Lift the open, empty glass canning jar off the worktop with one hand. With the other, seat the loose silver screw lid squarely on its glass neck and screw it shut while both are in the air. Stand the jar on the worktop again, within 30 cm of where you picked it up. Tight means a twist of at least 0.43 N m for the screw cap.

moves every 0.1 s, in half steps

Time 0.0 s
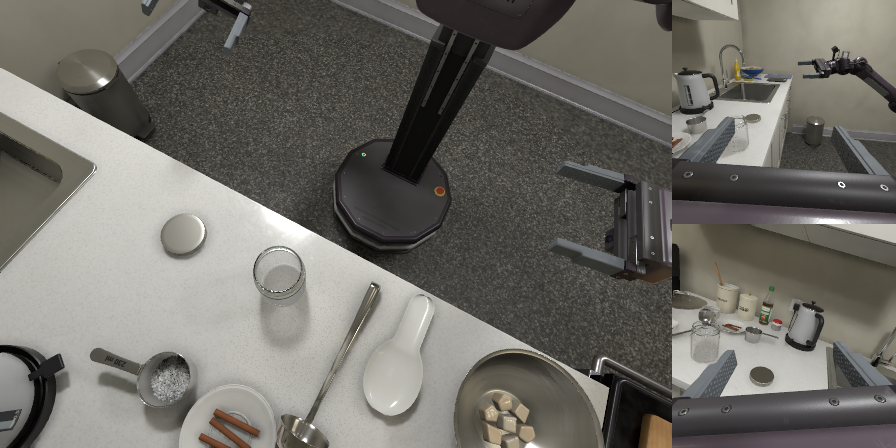C568 R445596366475507404409464521110e505631481 L571592296407507537537506593110e681587340

R500498503500500500493 L501498504
R499502498 L494502505500498497500
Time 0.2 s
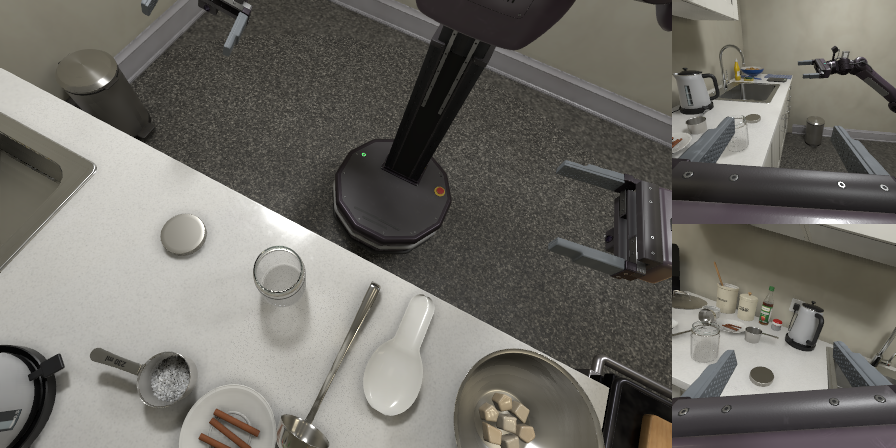C568 R445596366475507404409464521110e505631481 L571591296407507537537506593110e681587340

R498510491503500497500 L481510505500494497500
R495518478506498495500 L463520505502488493500
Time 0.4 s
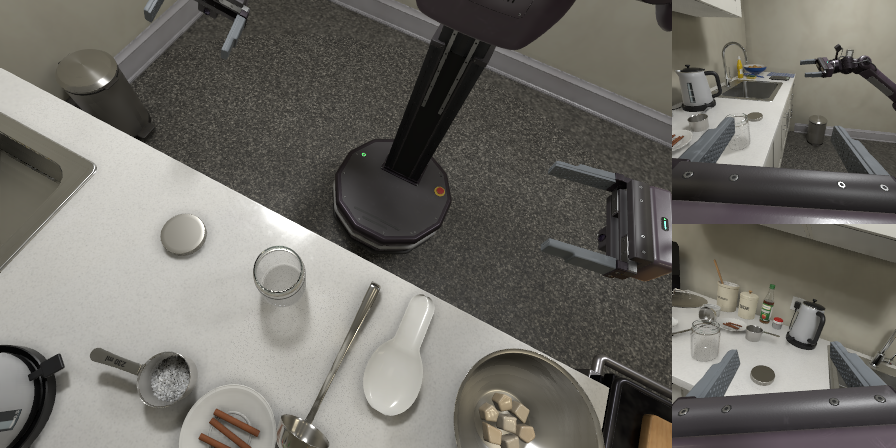C568 R445598364475509404409465520103e504631480 L568593296406509534534505594110e680588340

R492526468509498492500 L444530508503482487500
R487536456512498490500 L424538509503474482500
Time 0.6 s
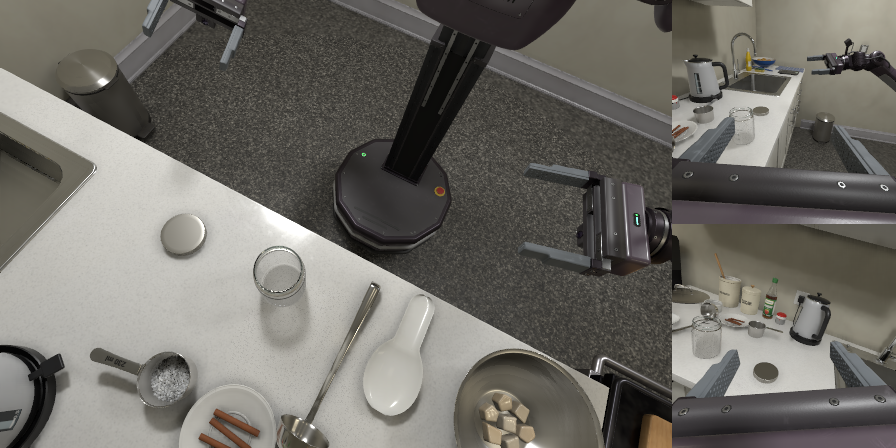C568 R444601360476514404407467518103e500630479 L561597296404514526527502596110e679590340

R485546447517498486500 L411548509504466476500
R483554439522498482500 L404554509505458475500
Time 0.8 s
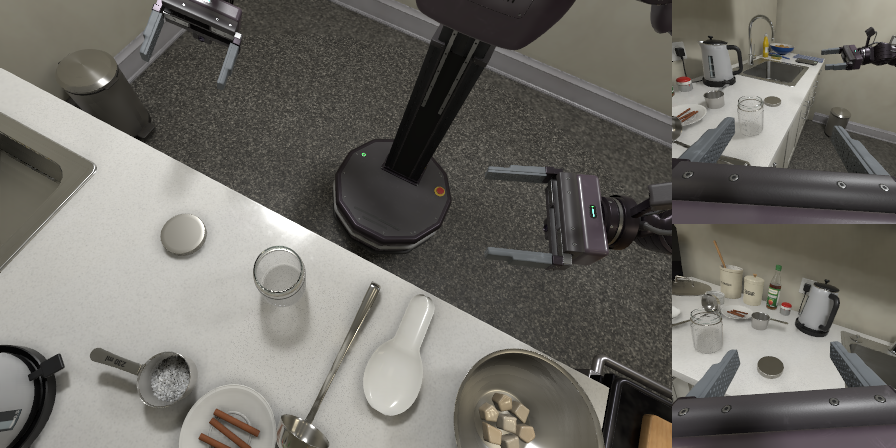C568 R442607353478522405405471515103e493628477 L550603297403522513513498599110e677594339

R483558436525498480500 L403556508507454474500
R484558433527498480500e416466445 L404554507507450474500
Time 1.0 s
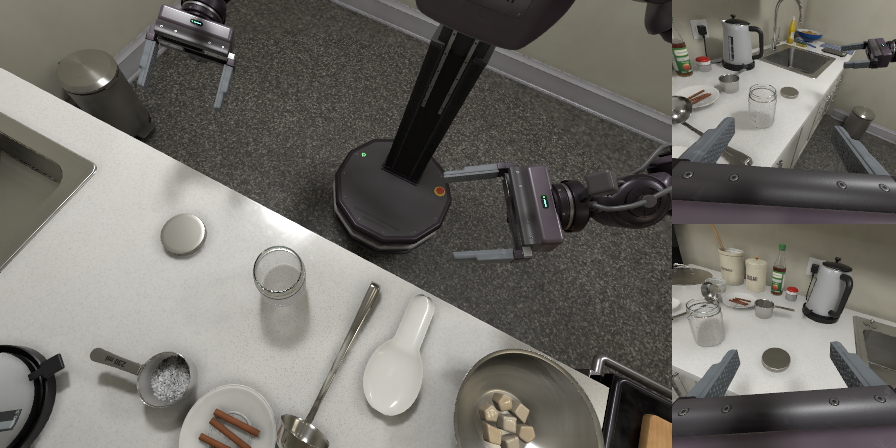C568 R440613346481533407403478511103e483625472 L539609298405532497495495600110e672599337

R485558432527498480500e420464434 L407554507506448476500
R486558433527500480500e427466425 L408554508505448478500
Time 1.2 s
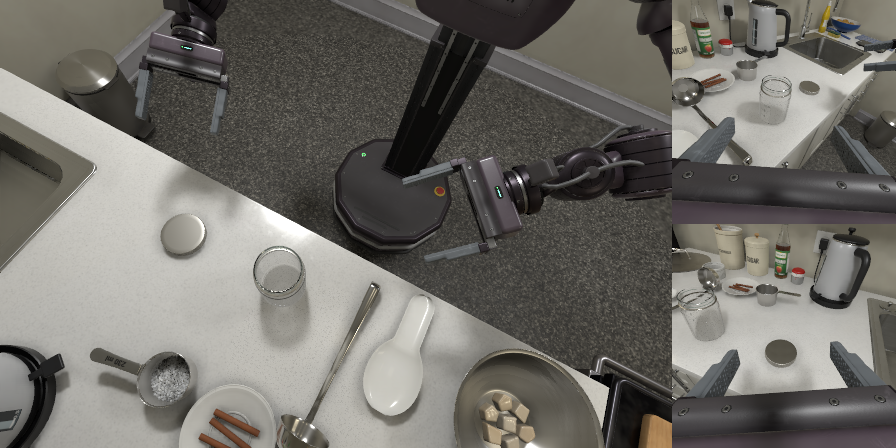C568 R438620338485544411402484509103e475621465 L529616298411540480475493597110e664606334

R485558435527502480500e440470415 L408552508503448479500
R485554437526502481500e453478406 L410552510503450482500
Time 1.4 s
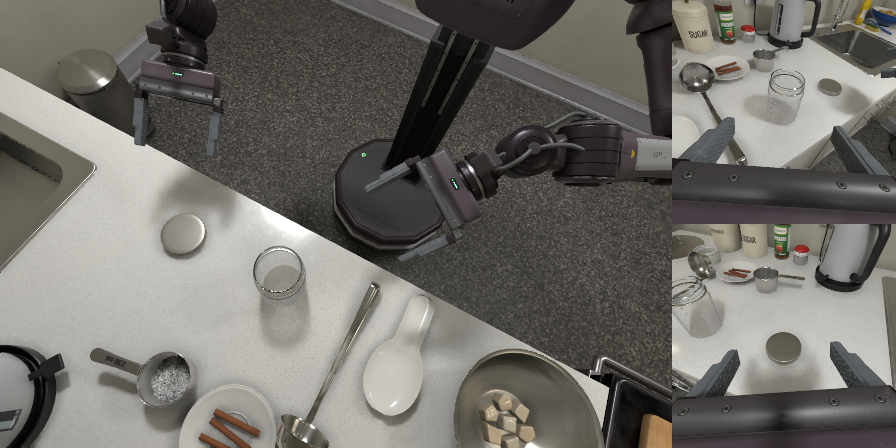C568 R436625332487552415401489509103e468618456 L521620299417545468461494592110e651613330

R487552441524500482500e468484402 L411552509503452485500
R492544447520500486500e482488409 L419546512500458487500
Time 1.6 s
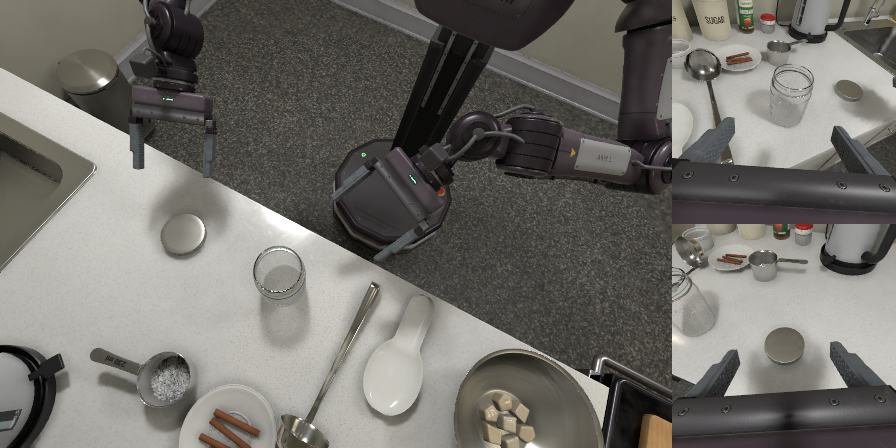C568 R434633324491562422400496508103e465616446 L509627299429551451441496581110e637618330

R494532455515502490500e491490424 L432538512500466490500
R497524468511502494500 L451530510499474493500
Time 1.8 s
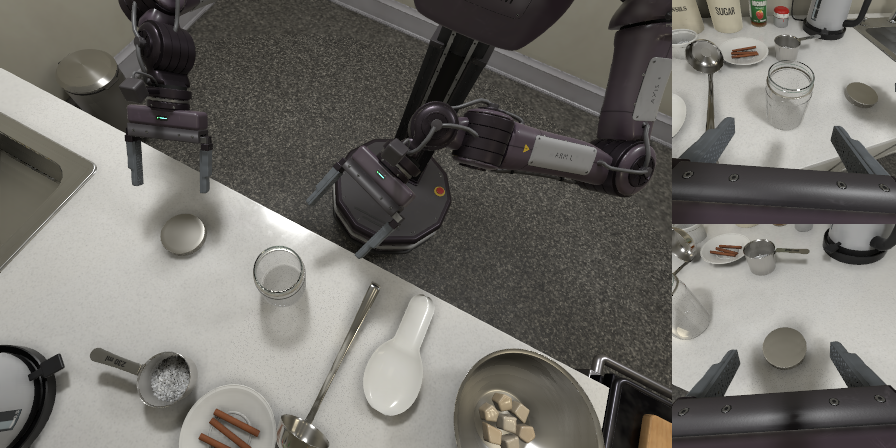C568 R433636319493566425400499509103e464615438 L501631301438554443432499574110e626619329

R499514477507500496500 L467520507499484496500
R503506487 L483510504499492498500
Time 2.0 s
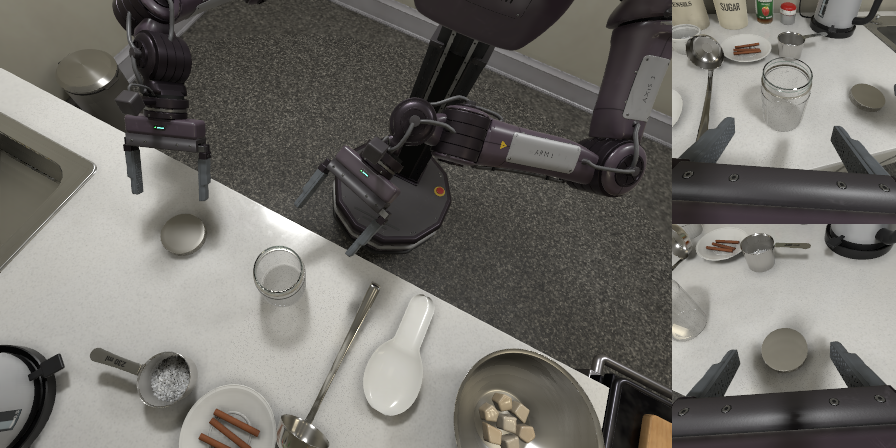C568 R432638317494568427400500509103e463614434 L498633301441555440429500570110e620618328

R505500496
hold
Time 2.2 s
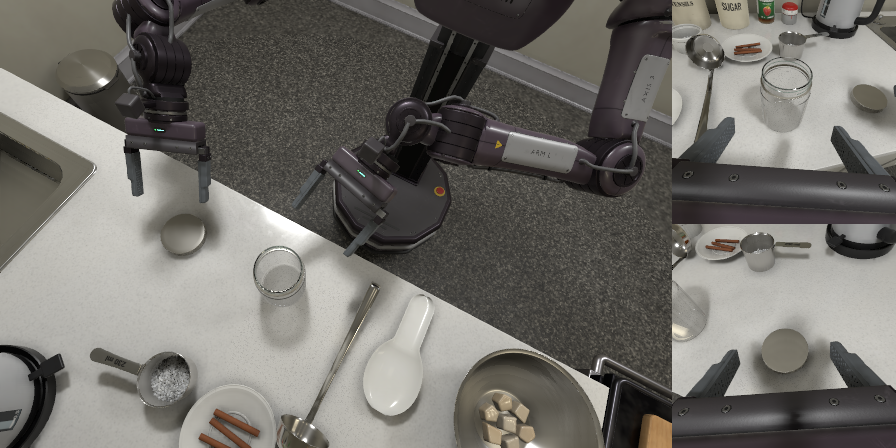C568 R433638316494568427400500508103e463614433 L498633301442554440428500569110e619617328

hold
hold
hold
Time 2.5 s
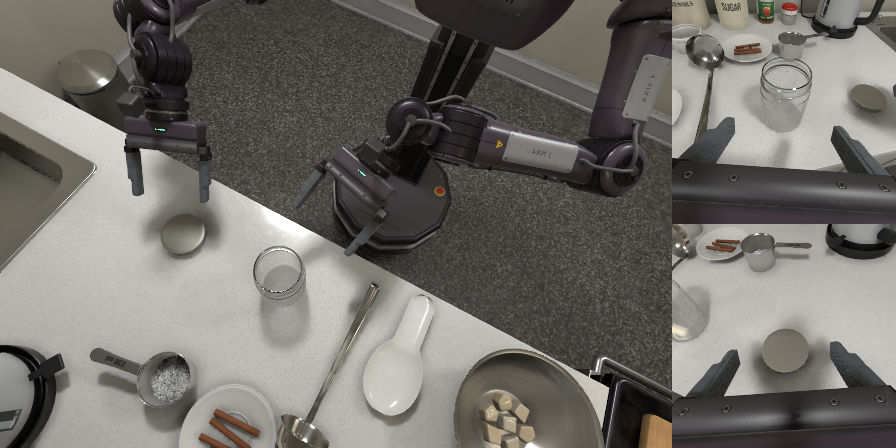C568 R433638317494568427400500509103e463614433 L498633301442554440428500570110e619617328

hold
L504498502
R504496502
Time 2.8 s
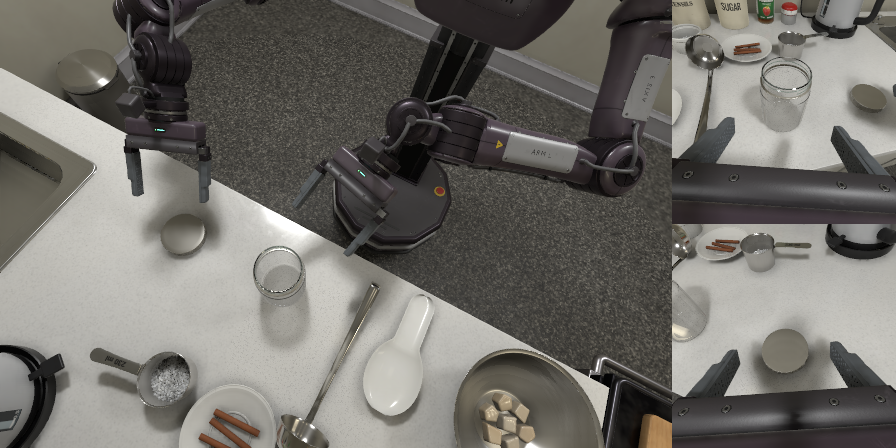C568 R433638316494568427400500509103e463614433 L498633301442554440428500570110e619617328

hold
hold
L503500500
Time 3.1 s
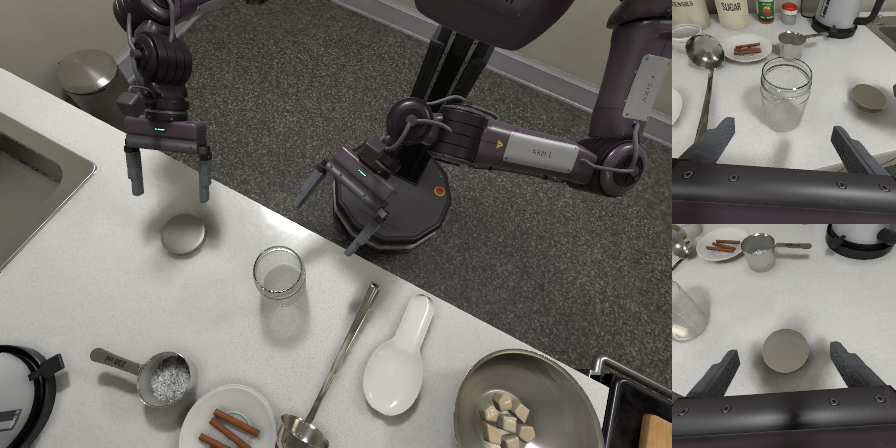C568 R433638317494568427400500509103e463614433 L498633301442554440428500570110e619617328

R502504499 L497506497500500503500
R502514493 L491516489497500505500
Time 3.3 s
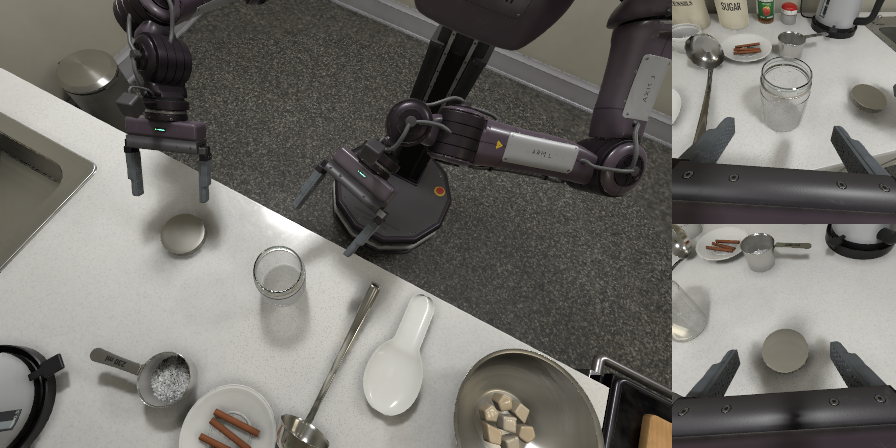C568 R433639316494568427400500509103e463614433 L497634301441554440428500570110e619617327

R503524487 L482528478490500510500
R503534485 L473540470486500514500
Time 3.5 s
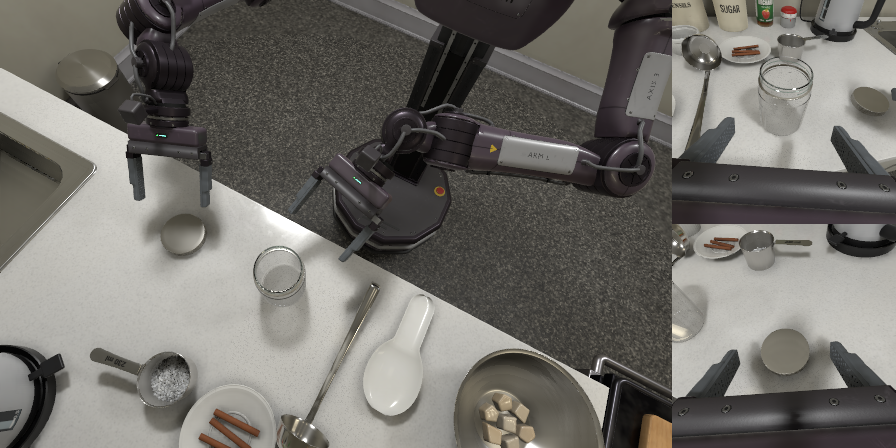C568 R433641315494568427400500508103e464615432 L495637299439550438428499570110e619613325

R502544480 L464548460481498518500
R502550477 L456550453478500521500
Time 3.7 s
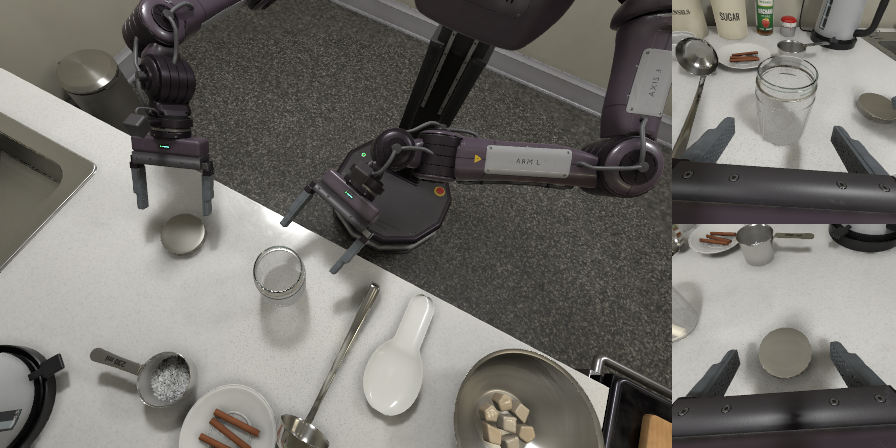C568 R433646313494568427400500509103e465616431 L491643294437542435428500569110e615609322

R502548477 L454542450481500518500
R500540482501500502500 L455532452486500514500
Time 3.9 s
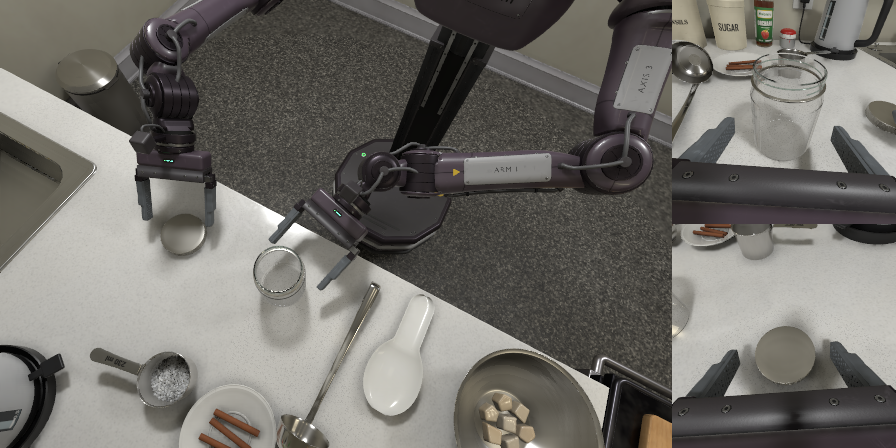C568 R432652310494568427400500508103e466617429 L485648288434532432428500569110e609608323

R501530486 L464520463
R502522490 L473512473
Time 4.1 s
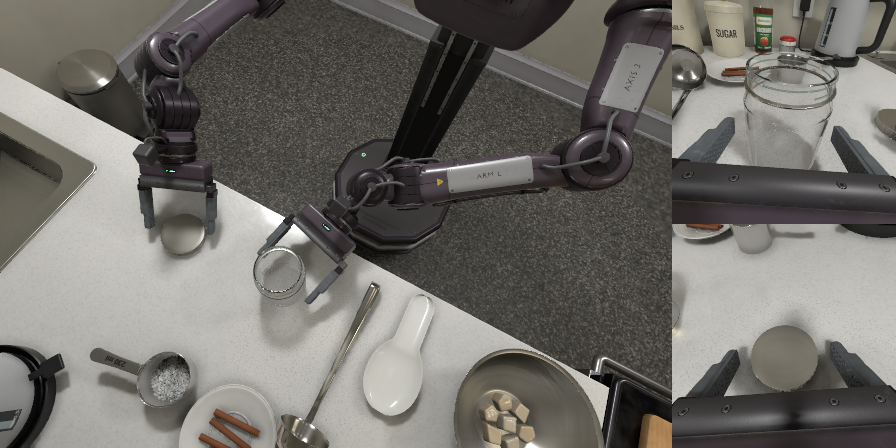C568 R432656308494569427400500508103e467617428 L481651283433528431428500569110e604609325

R504516492 L481508480
R503512495 L487506485
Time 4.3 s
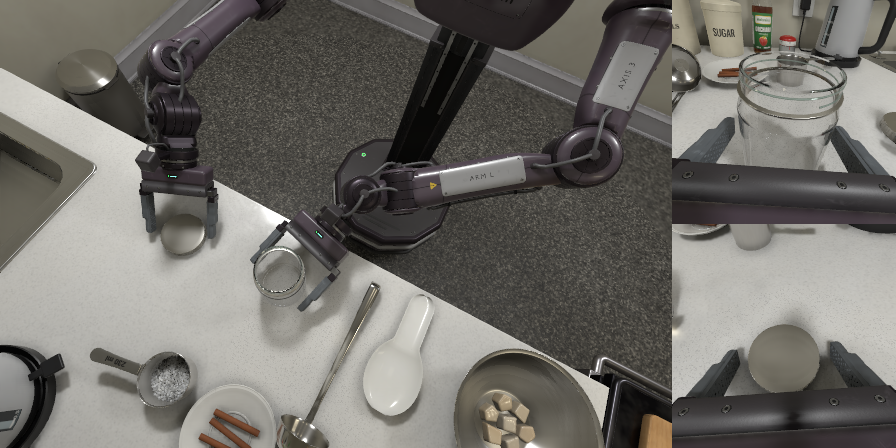C568 R432658307494569427400500508103e467618427 L478652281433528431428500569110e601609326

R503504497 L495502494
hold
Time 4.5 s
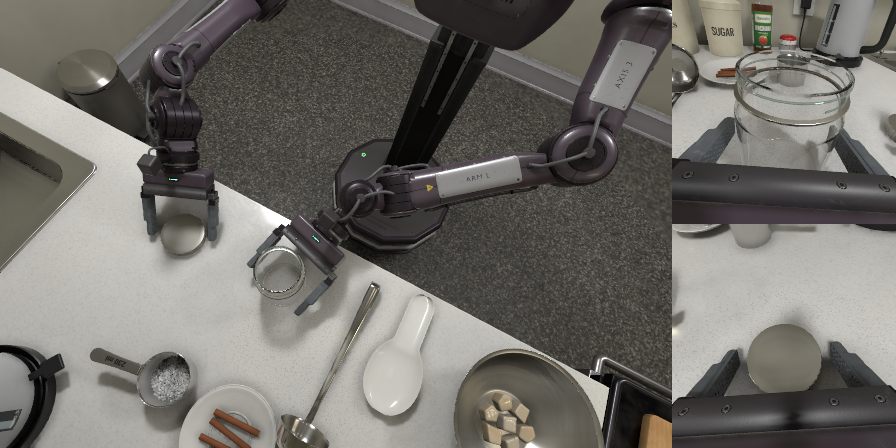C568 R432659306494568427400500508103e467618426 L477652280433528431428500569110e600609327

hold
R503498503500500500460 L504498502498500501460
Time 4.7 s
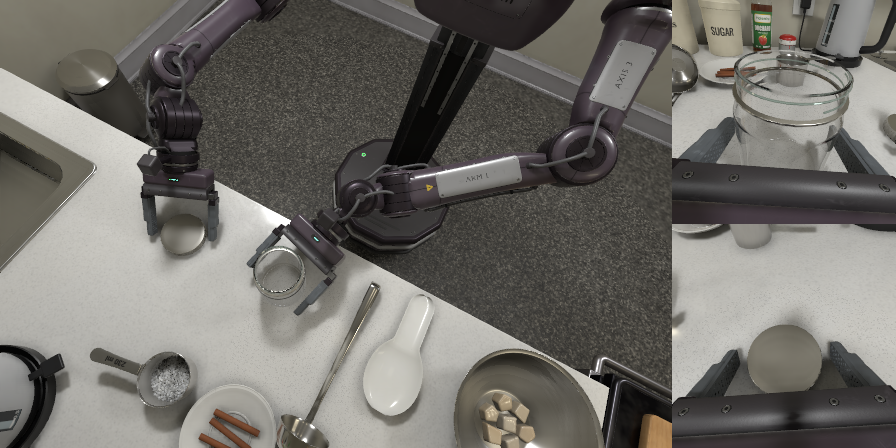C568 R432659306494568427400500508103e467618426 L477652280433528431428500569110e600609327

R503498503500500500460 L503498500498500501460
R503498500500500500460 L501498502500500500460
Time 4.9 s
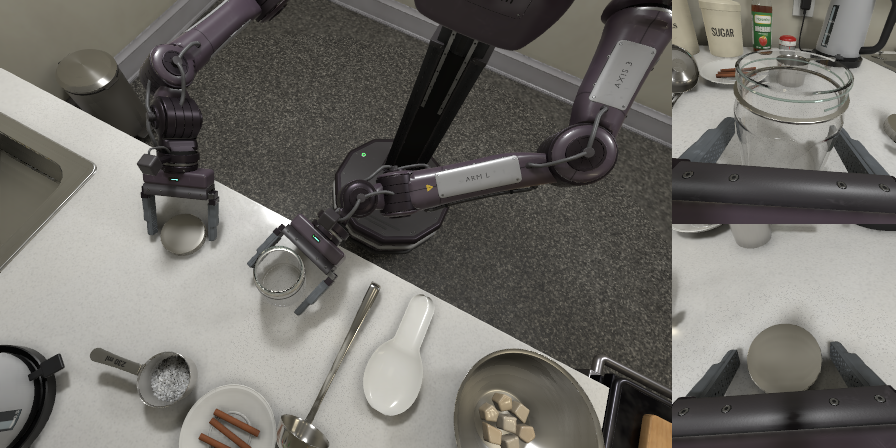C568 R432659307494568427400500508103e467618426 L477652280433527431428500569110e599609327

hold
L504496502500500500460
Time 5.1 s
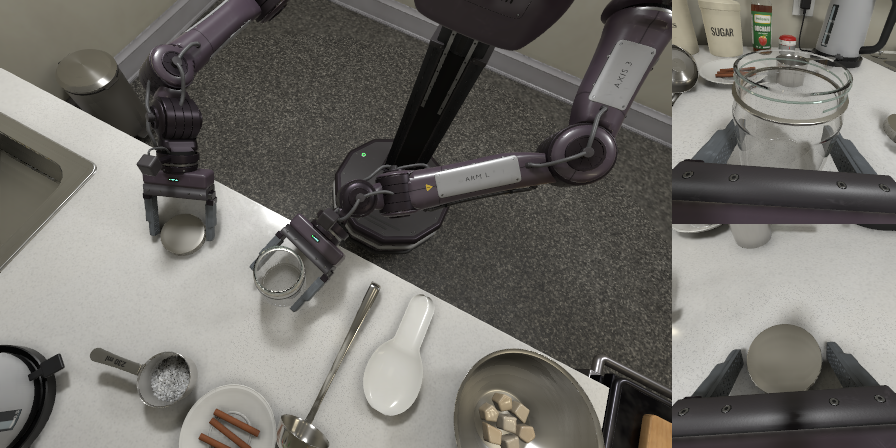C568 R432659306494569427400500508088e467618426 L477652280433528431428500569086e599609327

R503496503500500500460 L504496502500500500460
R503496503500500500490 L503496500500500500490
